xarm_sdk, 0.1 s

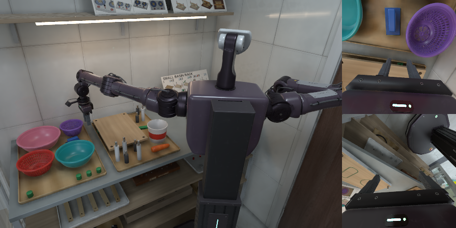R 341 -226 164, 8 41 -91, -98 18 0, 110. L 367 737 111, 0 -1 -100, 78 62 0, 43. Base. Camera -800 180 823, 88 4 -48, 6 -100 2
right.set_servo_cartesian([340.5, -226.5, 164.5, -179.8, 24.7, -100.0])
right.set_gripper_position(850)
left.set_servo_cartesian([366.7, 737.2, 110.9, -179.9, 0.4, 128.6])
left.set_gripper_position(334)
base.move(0.0, 0.0, 0.0)

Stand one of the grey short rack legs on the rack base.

right.set_servo_cartesian([343.7, -229.8, 162.9, -179.9, 24.9, -100.0])
left.set_servo_cartesian([368.8, 733.7, 112.3, -179.9, 0.0, 128.7])
base.move(30.8, -42.0, -4.1)
